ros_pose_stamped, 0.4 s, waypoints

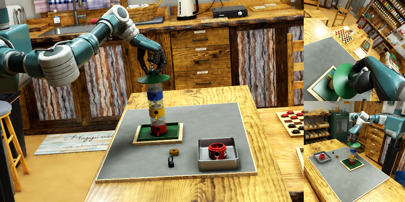R 580 -19 256, 1 -1 -100, 98 19 1, 20, tips 16 29 124, 24 64 125, 7 63 124, -10 43 56, -22 42 51. Base. Camera 790 -1610 644, -13 95 -30, 99 11 -10
pose: {position: {x: 0.5805, y: -0.0195, z: 0.2560}, orientation: {x: 0.637, y: 0.770, z: -0.002, w: 0.006}}
gripper: {position: 0.0196}
thumb: {thumb_x: 0.0160, thumb_y: 0.0290, thumb_z: 0.1241}
index: {index_x: 0.0239, index_y: 0.0641, index_z: 0.1253}
middle: {middle_x: 0.0066, middle_y: 0.0630, middle_z: 0.1244}
ring: {ring_x: -0.0102, ring_y: 0.0433, ring_z: 0.0559}
little: {little_x: -0.0219, little_y: 0.0415, little_z: 0.0511}
base: {forward: 0.0000, left: 0.0000, turn_left: 0.000}

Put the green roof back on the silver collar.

pose: {position: {x: 0.5801, y: -0.0191, z: 0.2549}, orientation: {x: 0.637, y: 0.771, z: -0.002, w: 0.006}}
gripper: {position: 0.0269}
thumb: {thumb_x: 0.0160, thumb_y: 0.0251, thumb_z: 0.1245}
index: {index_x: 0.0235, index_y: 0.0682, index_z: 0.1256}
middle: {middle_x: 0.0065, middle_y: 0.0674, middle_z: 0.1247}
ring: {ring_x: -0.0103, ring_y: 0.0436, ring_z: 0.0556}
little: {little_x: -0.0215, little_y: 0.0415, little_z: 0.0511}
